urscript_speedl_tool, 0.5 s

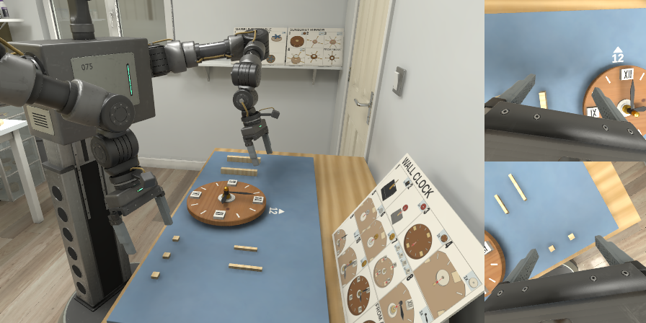R -206 446 609, 29 94 -15, -47 0 -88, 110. L 73 446 1060, 29 95 -15, -44 0 -90, 110. Camera 566, 0 40 92, 100 0 0

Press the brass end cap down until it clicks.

halt
